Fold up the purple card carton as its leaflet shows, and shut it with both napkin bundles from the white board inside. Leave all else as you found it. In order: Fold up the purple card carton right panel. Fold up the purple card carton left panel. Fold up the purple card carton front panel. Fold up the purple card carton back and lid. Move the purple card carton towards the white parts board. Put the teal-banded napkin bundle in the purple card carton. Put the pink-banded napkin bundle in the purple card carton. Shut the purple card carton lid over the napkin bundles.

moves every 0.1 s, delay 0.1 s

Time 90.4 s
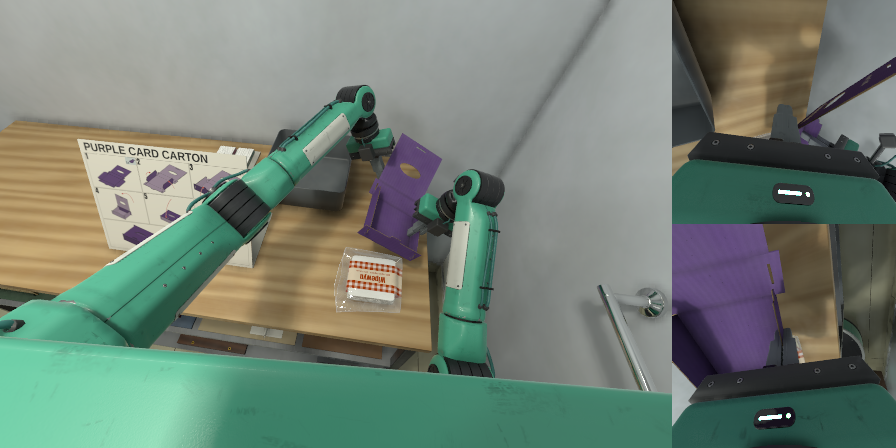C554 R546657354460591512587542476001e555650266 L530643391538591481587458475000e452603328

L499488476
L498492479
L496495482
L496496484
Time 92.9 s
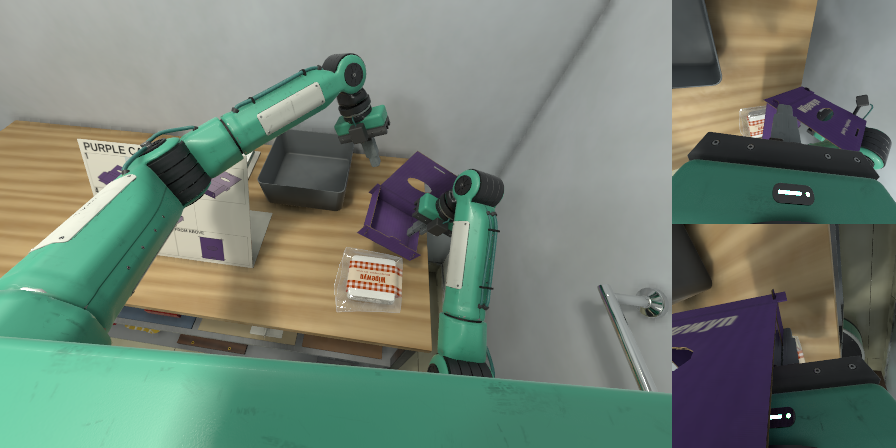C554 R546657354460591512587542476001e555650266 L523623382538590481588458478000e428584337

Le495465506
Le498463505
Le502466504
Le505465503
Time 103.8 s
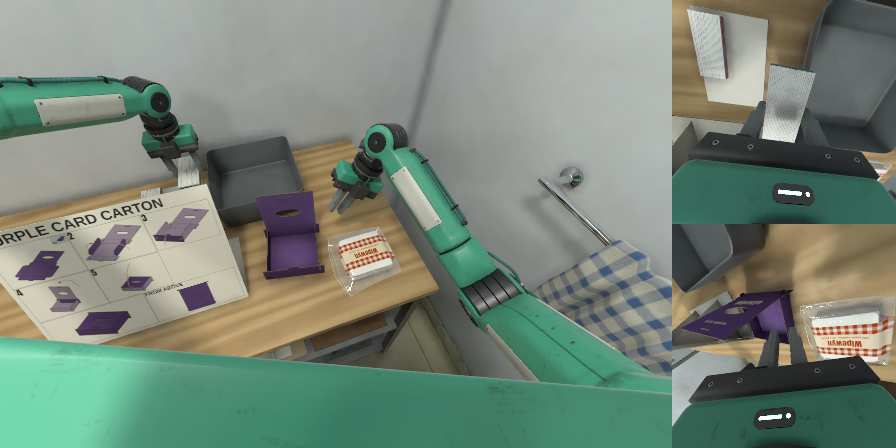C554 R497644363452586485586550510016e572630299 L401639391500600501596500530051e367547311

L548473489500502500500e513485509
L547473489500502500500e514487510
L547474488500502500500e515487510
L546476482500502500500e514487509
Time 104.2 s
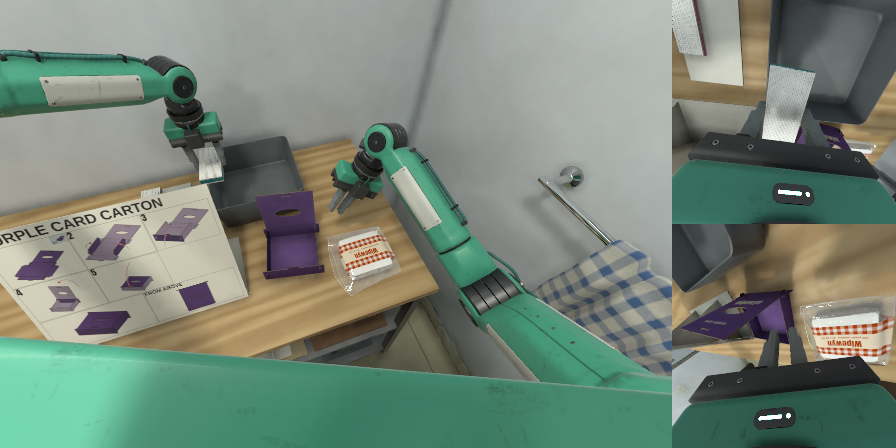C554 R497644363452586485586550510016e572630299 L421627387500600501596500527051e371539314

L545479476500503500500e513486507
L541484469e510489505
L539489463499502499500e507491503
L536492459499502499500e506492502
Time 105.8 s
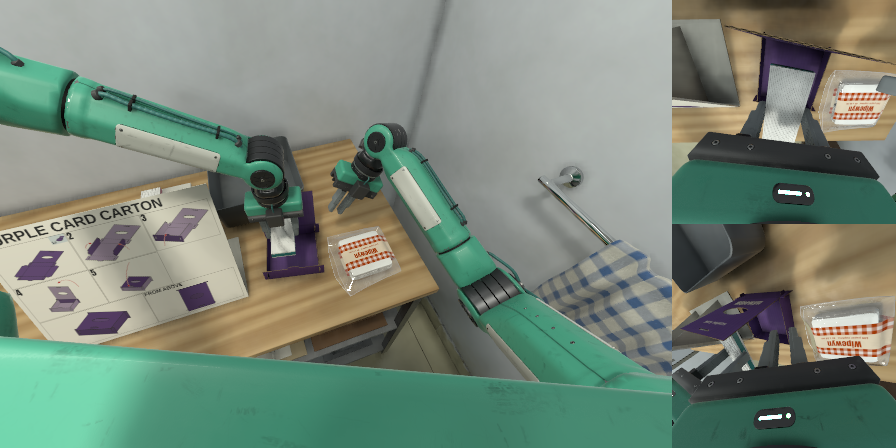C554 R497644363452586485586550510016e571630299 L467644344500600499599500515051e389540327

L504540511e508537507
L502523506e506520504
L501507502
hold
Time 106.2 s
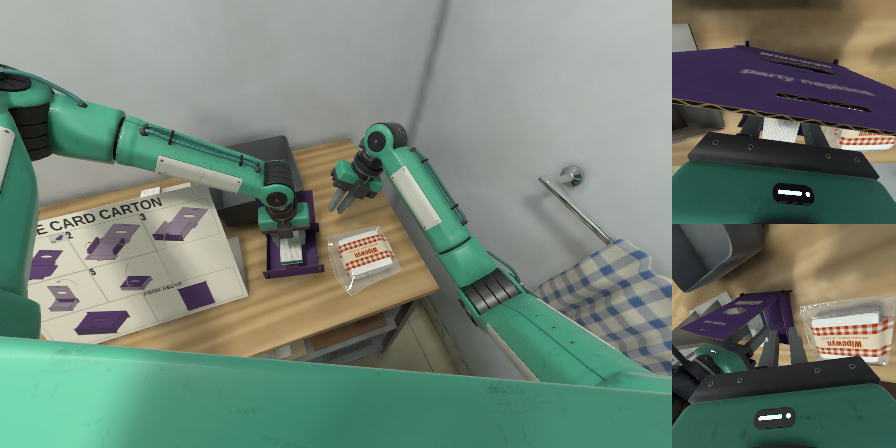C554 R497643363452586485586550510016e571630298 L469660348500600500599500514051e393554330

hold
hold
hold
R501499499 L500499500
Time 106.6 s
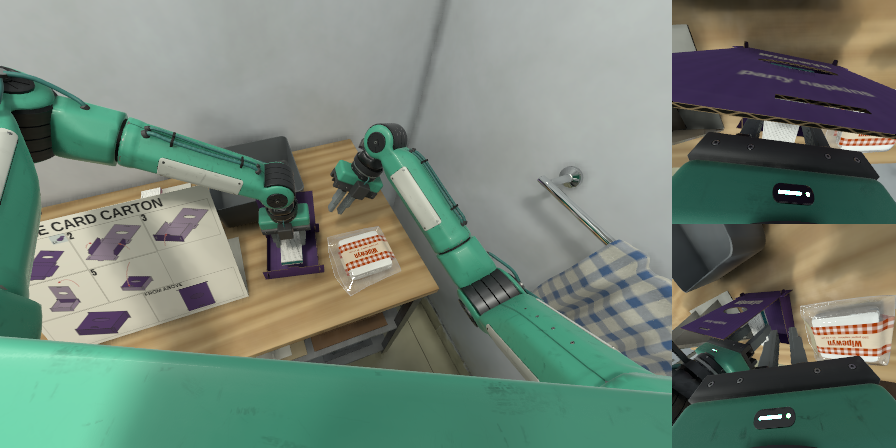C554 R497644363452586485586550510016e571630299 L469661348500600500599500514051e393554331

hold
L500499499
hold
hold
L500504500
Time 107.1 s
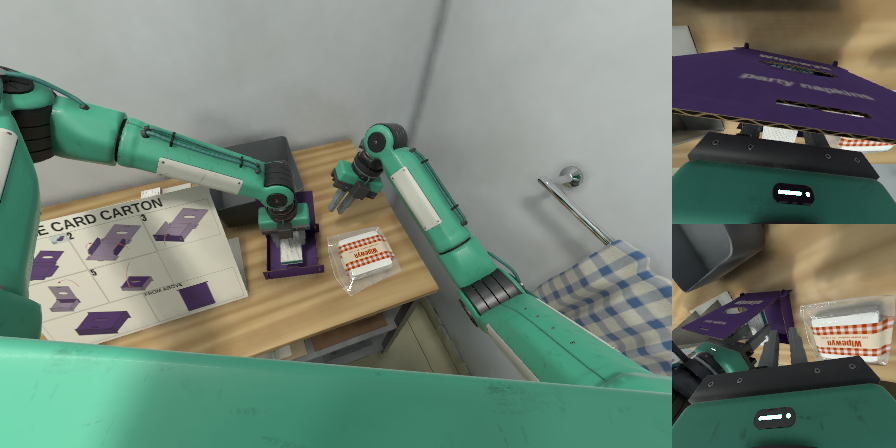C554 R497644363452586485586550510016e572630299 L469661349500600500599500514051e393554331

L499510500
L499516500
L500520499
L501522499
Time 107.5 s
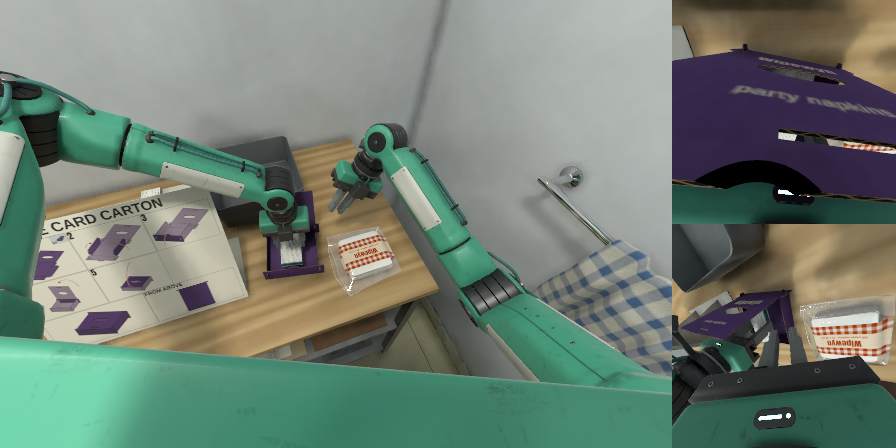C554 R497644363452586485586550510016e572630299 L468665349500600500599500514051e393557331

L501521499
L501516499
L500510499
L500504499e499507499
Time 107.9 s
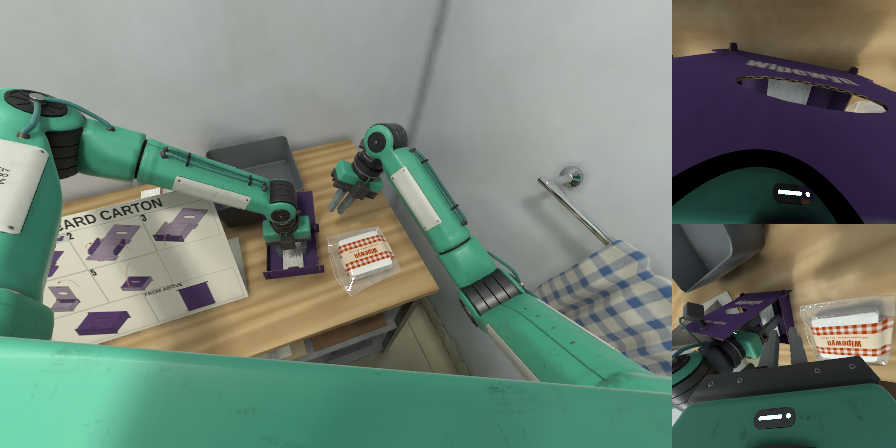C554 R497644363452586485586550510016e571630299 L468674349500600500599500514051e395563332

hold
hold
hold
L500502499500500500516
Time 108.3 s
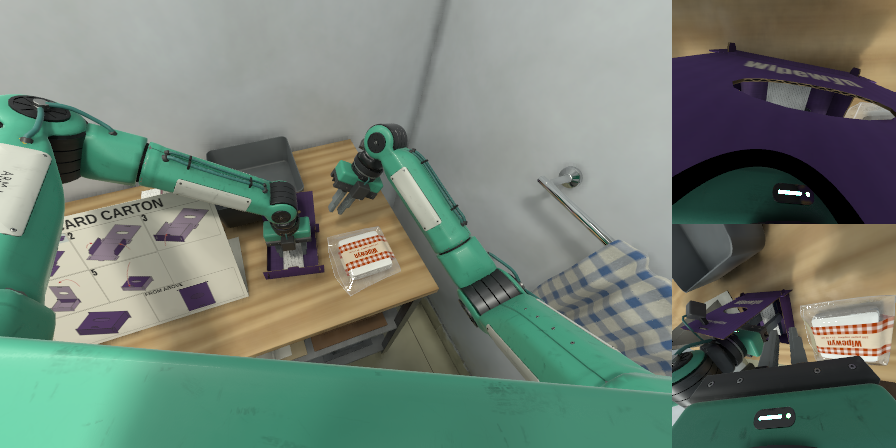C554 R497644364452586485586550510016e572630299 L468675349500600500599500514051e395565332

L500498498
L500478497
L501454495
Re500499501 L499443492e487467495
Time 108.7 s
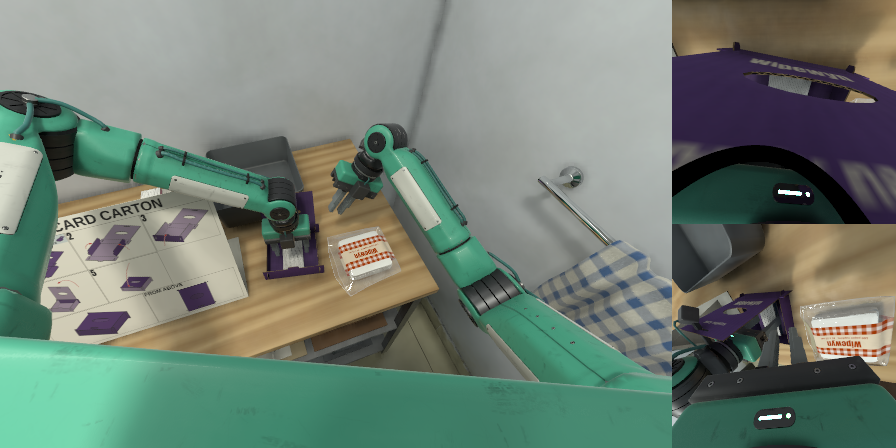C554 R497644363452586485586550510016e572630298 L468669348500600500599500514067e394563331

L497443491500499501500e488467493
L494444493e485468490
L491445495499498500500e483470487
L488446503e481473485
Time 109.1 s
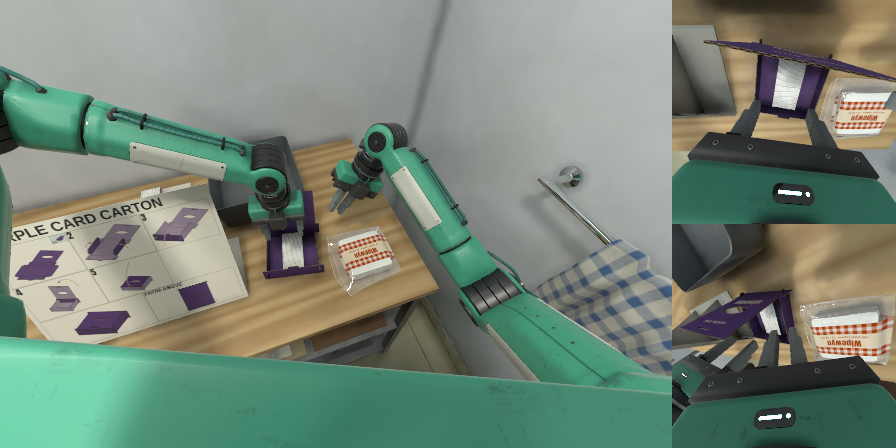C554 R497644363452586485586550510016e572630299 L466645346500600500599500515067e387549327

L483450511500498500500e482477484
L479457522500498501500
L475466531500498501500
L471481539500498500500
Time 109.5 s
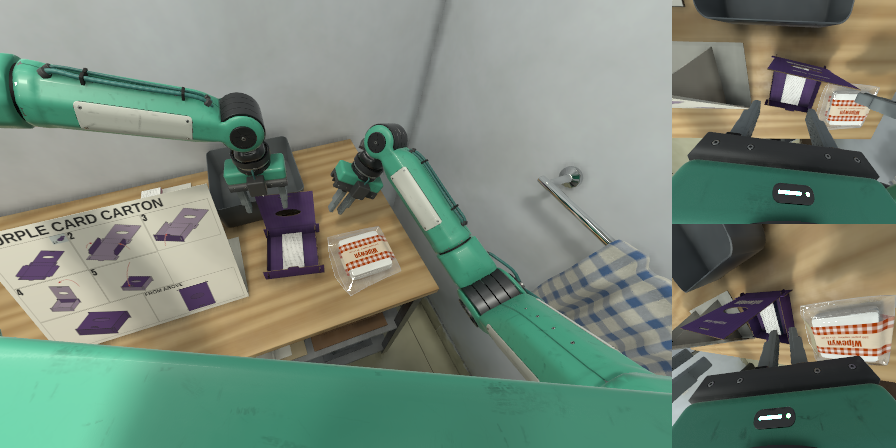C554 R497644364452586485586550510016e572630299 L458625353500600500598500518067e378538320

L469494543500498500500
L468501543500498500500e499504500
L468503544500498500500
L466504541
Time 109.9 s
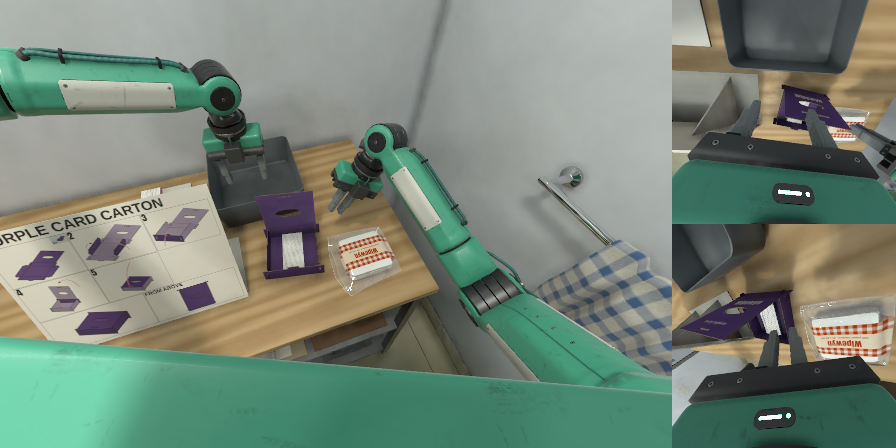C554 R497644363452586485586550510016e572630299 L443623374501600500598499521067e375539317

L463507537501498501500
L458512528501498501500
L453516518501498500500e491512495
L450518511501498500500e488512492
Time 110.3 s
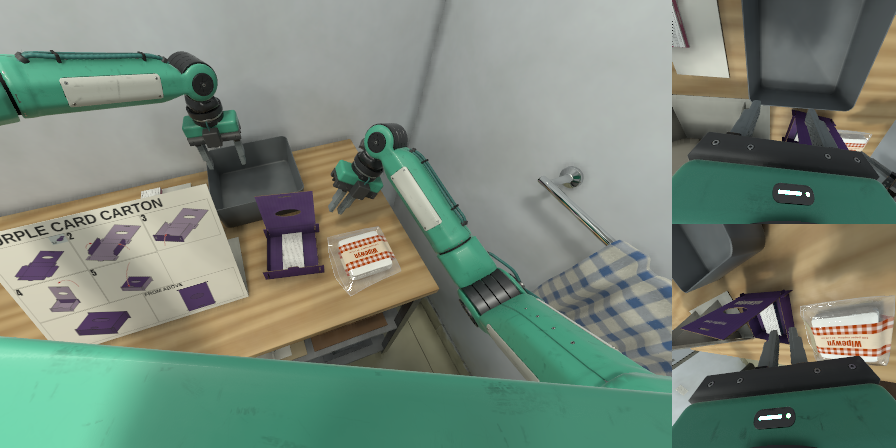C554 R497644363452586485586550510016e572630298 L427627386500600500597500523067e373543317

L449518509501498501500e489511492
L449519508500498501500e490513492
L450519508500498500500e492514494
L450519506501498500500e492514494
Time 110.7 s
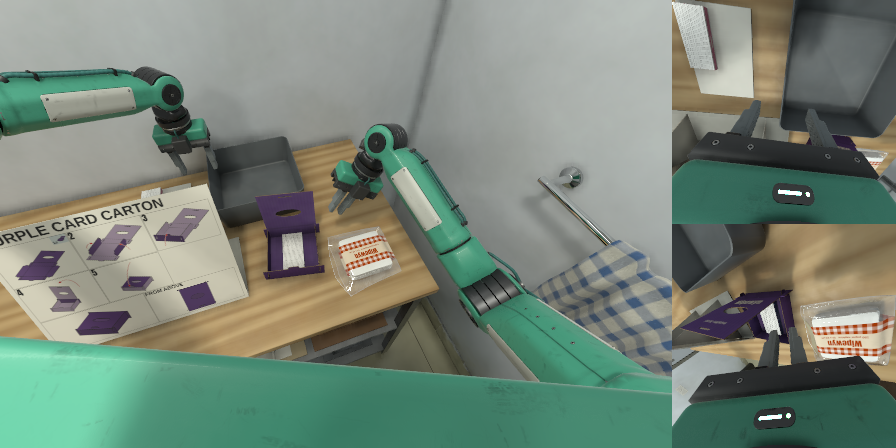C554 R497644363452586485586550510016e572630299 L406636391500600500597500526067e367548312

L449519503501498501500e493514495
L449519500500498501500e494514495
L449519499500498500500e495513495
L450519498501498500500
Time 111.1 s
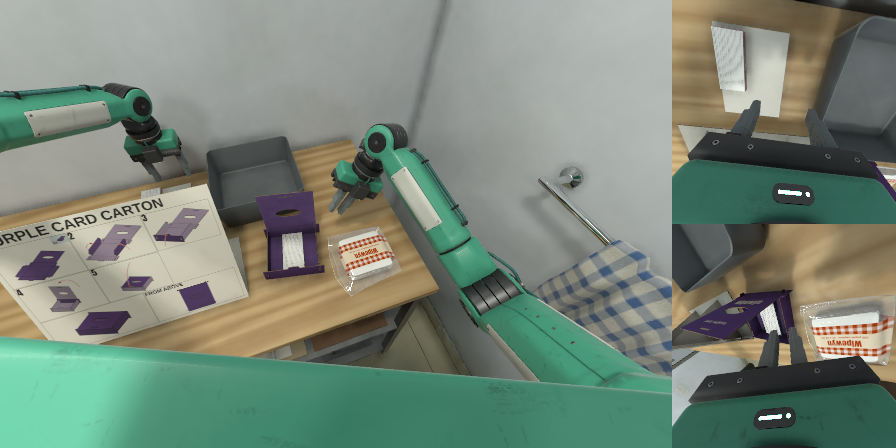C554 R497644363452586485586550510016e572630298 L383645392500600499596500529067e363553308

L450520497
L451523497500498501500
L456526497
L470532498500499500500
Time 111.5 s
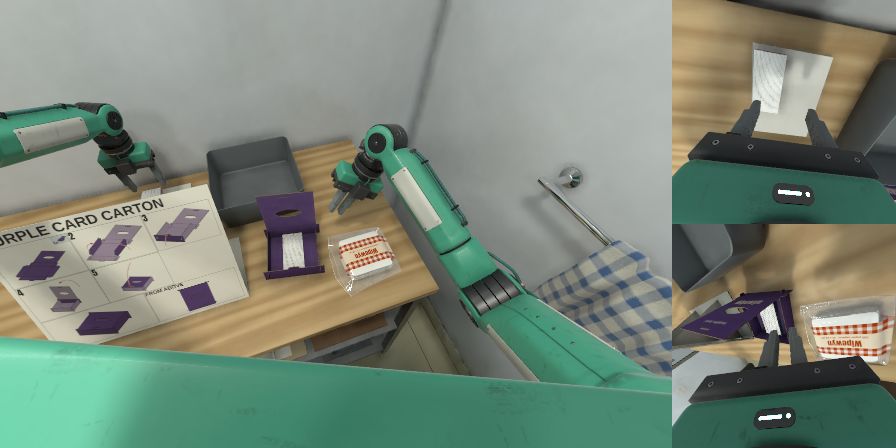C554 R497644363452586485586550510016e572630298 L360657391500600499595500531067e361562306

L486534499501499500500e512521511
L496523499
hold
hold
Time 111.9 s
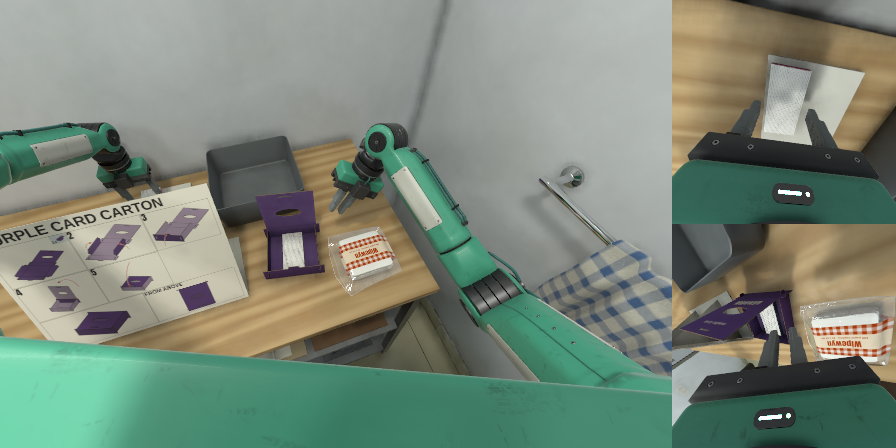C554 R497644363452586485586550510016e572630298 L355666391500600500595500532067e364567308

hold
hold
hold
L502499499
L502498498
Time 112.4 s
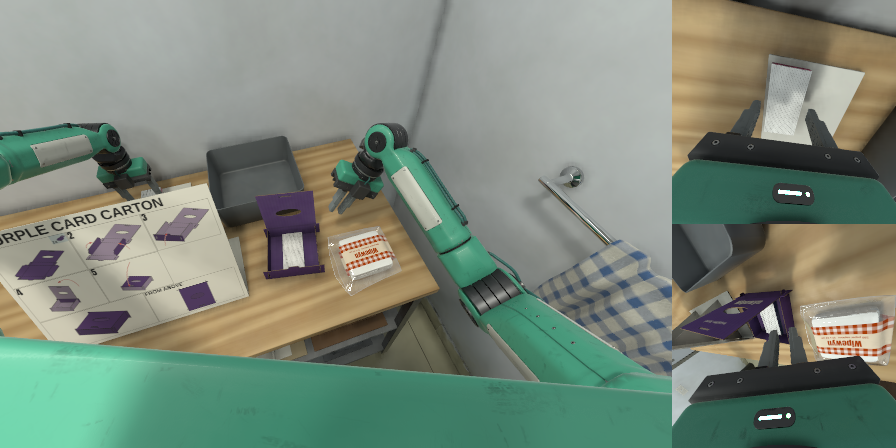C554 R497644363452586485586550510016e572630299 L355666391500600500595500532067e364567308

hold
hold
hold
L501503499
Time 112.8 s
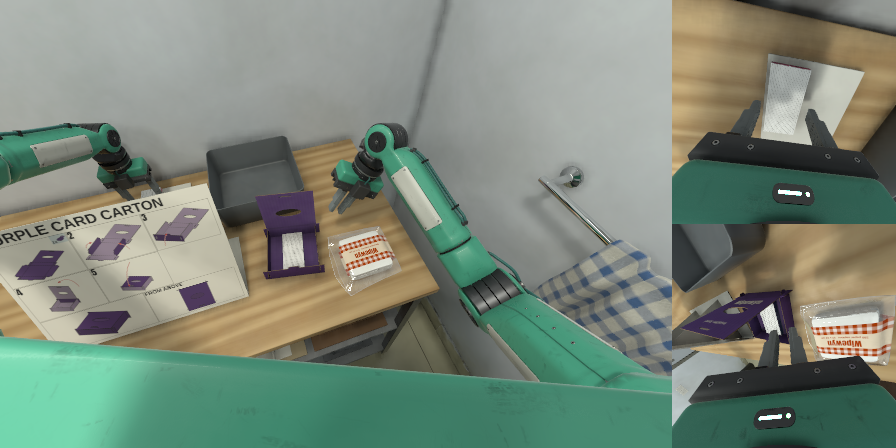C554 R497644363452586485586550510016e572630299 L355666391500600500595500532067e364567308

L501507498
L501508498
L501507498
L501509498
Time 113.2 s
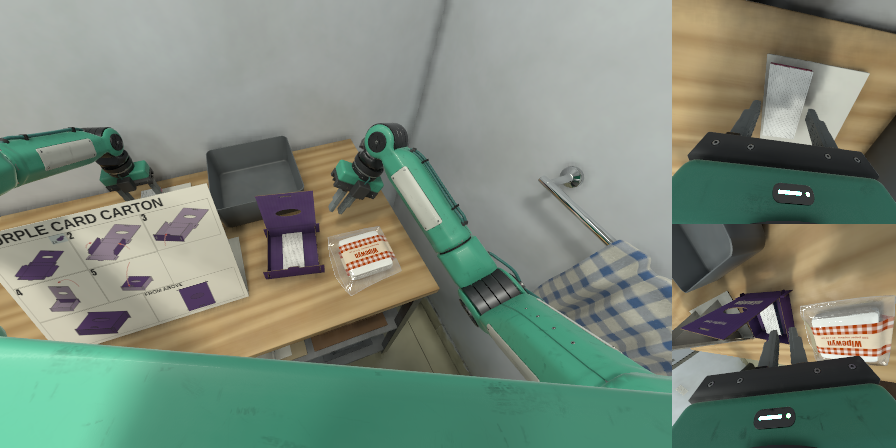C554 R497644363452586485586550510016e572630299 L356669391500600500595500532067e364569309

L501510499
L501506499
hold
hold
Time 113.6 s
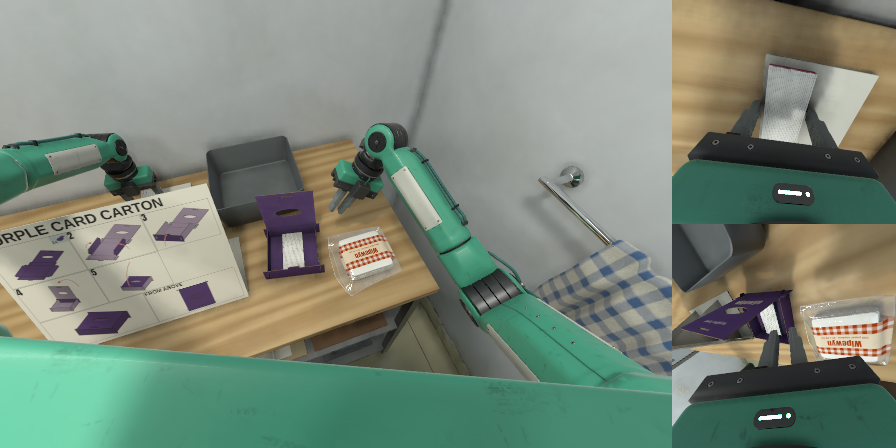C554 R497644363452586485586550510016e572630298 L355673391500600500595500532067e366571310

hold
hold
L501498499500500500478
hold
hold
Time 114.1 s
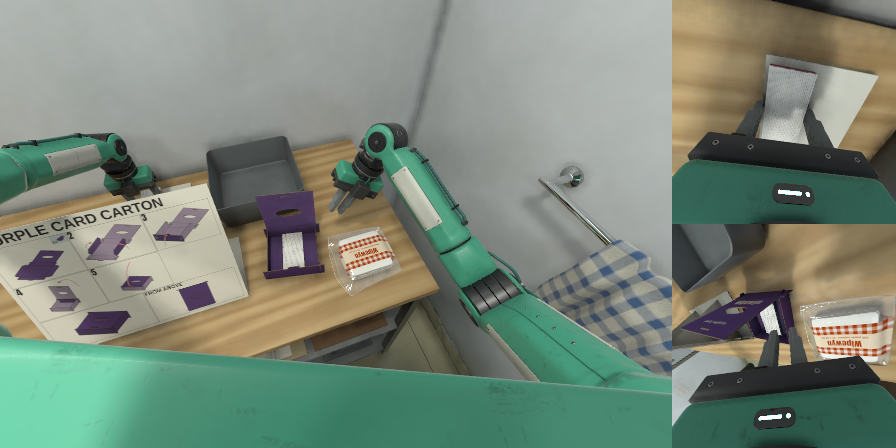C554 R497644363452586485586550510016e572630299 L355673391500600500595500532054e366571310

hold
L501495499
L503476498
L506456498500500500490
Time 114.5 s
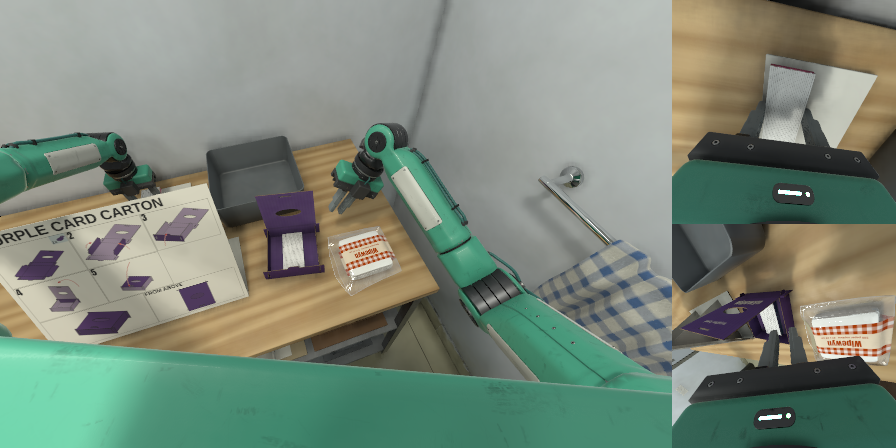C554 R497644363452586485586550510016e572630298 L356672391500600500595500532052e366571310

L518451496500501500500e490471493
L533458495
L544467495500501501500
L548473495499502500500
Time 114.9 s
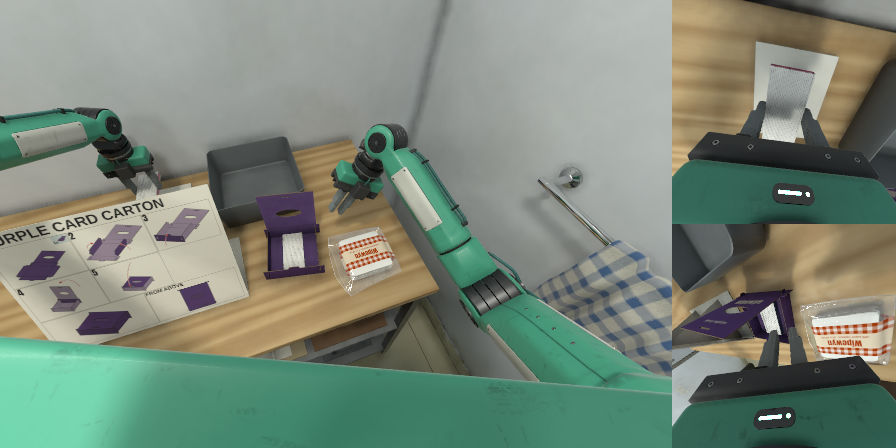C554 R497644363452586485586550510016e572630299 L365654390500600501595500531051e360560305

L549475495e504487504
L549475494500502500500e505487506
L550475494500502500500e507486507
L550475494e510488511
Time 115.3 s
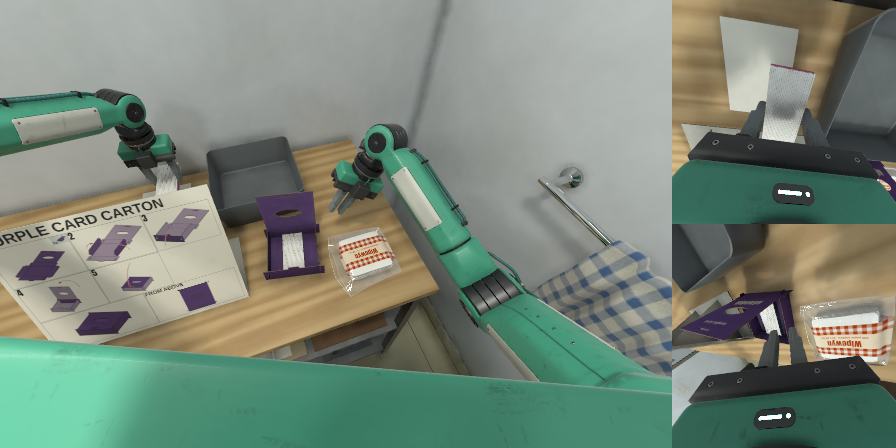C554 R497644363452586485586550510016e572630299 L389642388500600500596500528051e361552305

L549475494499502500500e511489511
L550475494500502500500e512489512
L549476494500502500500e513489512
L549475494500502499500e516488515
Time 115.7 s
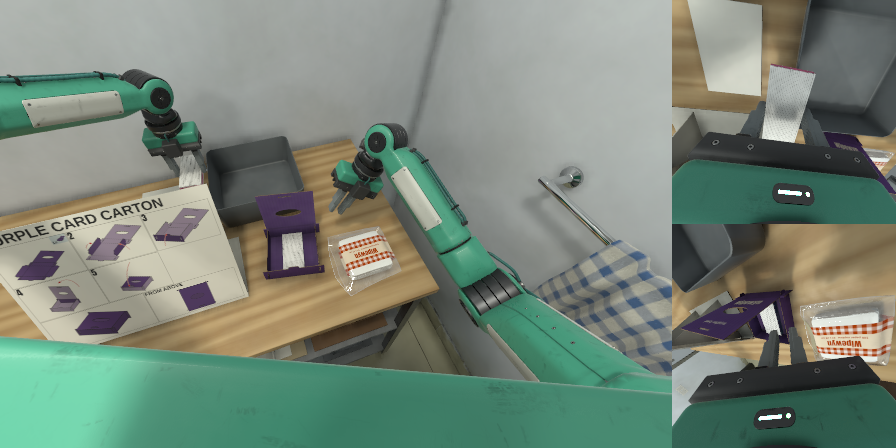C554 R497644363452586485586550510016e572630298 L407633386499600500596501526051e363548308

L549475494
L550475493500502500500
L549478488500502500500
L547480482500502500500e517488512
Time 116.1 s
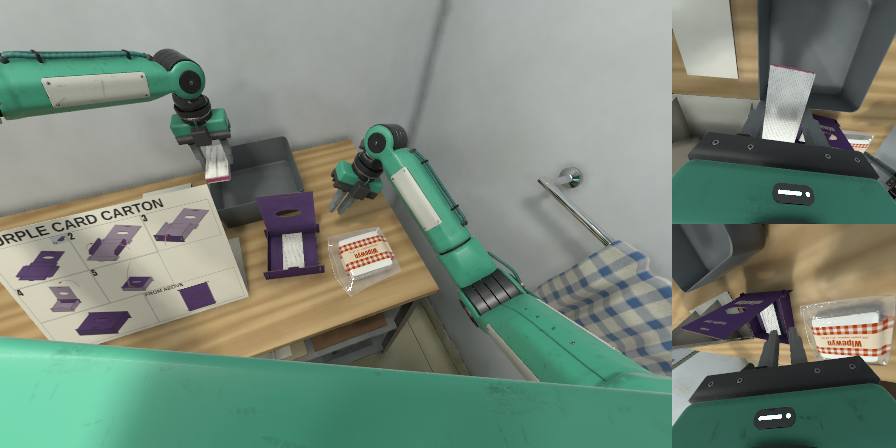C554 R497644363452586485586550510016e572630298 L427623384500600500597500524051e370542314

L543484472500502500500e513488508
L540489464500502500500e509490505
L536492459500502499500e506493503
L534494457499502499500e506494503
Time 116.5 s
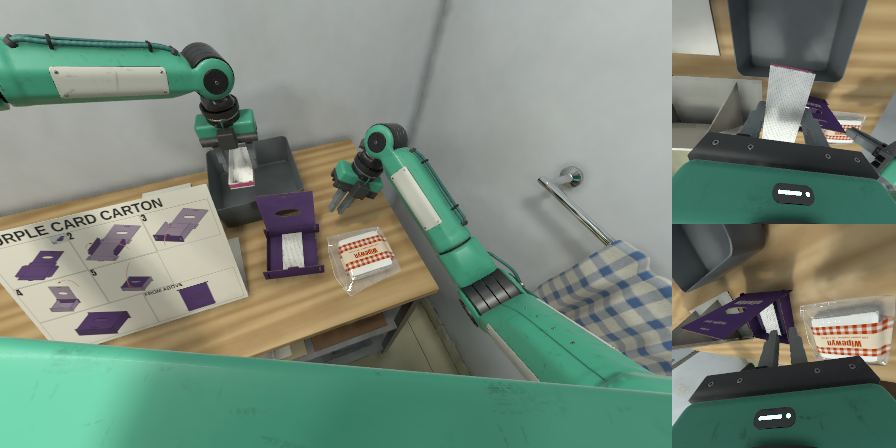C554 R497644363452586485586550510016e572630299 L445618372499600501598500521051e374537316

L530498454499502500500e505496503
L527502452e504497503
L524506451500502500500e505500504
L521512452e505501505
